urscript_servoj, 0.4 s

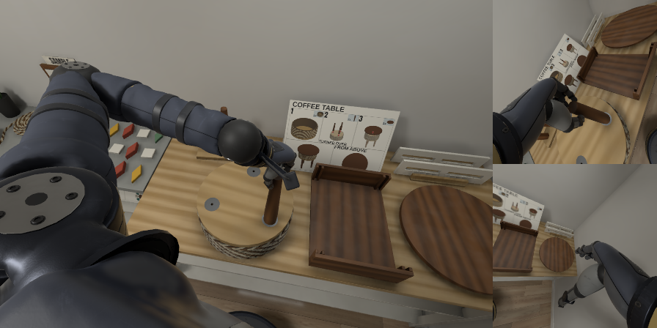R joints 107 72 -66 121 -93 97 -132, 443 -304 1450, 0 0 -100, 100 0 0, 96, tips 15 -12 123, 21 106 124, 4 106 125, -13 107 122, -28 104 102. L joints 73 64 -90 139 38 -72 73, 419 182 1167, 0 -1 -100, -98 18 0, 18, tips 15 -23 124, 15 -70 126, 7 -43 74, -10 -40 66, -21 -39 60. Torso joints 938. Base. Head 37 52. Camera 111 44 1643, 49 38 -78, 60 -80 0
servoj([1.8716, 1.2498, -1.1585, 2.1093, -1.6201, 1.6978, -2.3073]) # right
rq_move(0) # right
set_thumb([0.015, -0.012, 0.123]) # right
set_index([0.021, 0.106, 0.124]) # right
set_middle([0.004, 0.106, 0.125]) # right
set_ring([-0.013, 0.107, 0.122]) # right
set_little([-0.028, 0.104, 0.102]) # right
servoj([1.2751, 1.1143, -1.5731, 2.4332, 0.6707, -1.2577, 1.2749]) # left
rq_move(206) # left
set_thumb([0.015, -0.023, 0.124]) # left
set_index([0.015, -0.070, 0.126]) # left
set_middle([0.007, -0.043, 0.074]) # left
set_ring([-0.010, -0.040, 0.066]) # left
set_little([-0.021, -0.039, 0.060]) # left
set_torso([0.938])
set_base([0.000, 0.000, 0.0000])
set_head([0.6479, 0.9015])

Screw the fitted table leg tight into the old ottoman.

servoj([1.8709, 1.2506, -1.1587, 2.1081, -1.6203, 1.6968, -2.3089]) # right
servoj([1.2775, 1.1133, -1.5757, 2.4314, 0.6739, -1.2552, 1.2670]) # left
rq_move(210) # left
set_thumb([0.015, -0.026, 0.124]) # left
set_index([0.015, -0.067, 0.126]) # left
set_base([0.000, 0.000, -0.0003])
set_head([0.6466, 0.9013])
